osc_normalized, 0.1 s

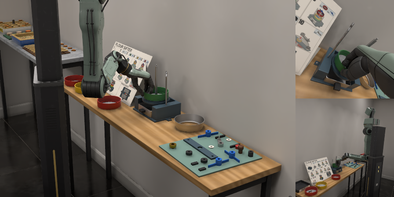R 355 333 118, 19 2 -98, 97 15 19, 0, tips 19 47 148, 30 66 151, 6 63 149, -16 67 145. Base. Camera -81 -2009 966, 18 92 -35, 98 -19 0

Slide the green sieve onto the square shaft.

[0.000, 0.000, -0.003, 0.000, 0.000, 0.000, 1.00, 0.000, 0.000, 0.000, 0.000, 0.000, 0.000, 0.000, 0.000, 0.000, 0.000, 0.000, 0.000, 0.000, 0.000, 0.000]
